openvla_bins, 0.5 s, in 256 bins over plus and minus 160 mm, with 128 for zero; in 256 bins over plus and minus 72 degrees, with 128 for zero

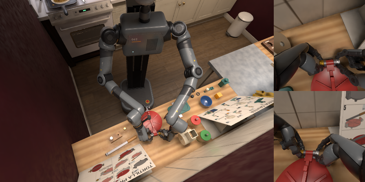R 94 307 1007, 51 25 82, 1 95 -30, 3, tips 16 34 122, 25 64 124, 6 44 65, -13 42 57. L 166 295 1016, -59 -1 81, -42 -85 -31, 4, tips 16 -32 123, 25 -61 125, 6 -44 69, -13 -40 62. Base. Camera 1070, 4 -45 -89

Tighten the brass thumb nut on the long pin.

128 129 127 180 115 136 0 128 127 128 128 130 128 128 128 127 128 128 128 127 127 130 67 141 118 0 128 128 128 128 128 128 128 128 124 128 128 125 128 128 128
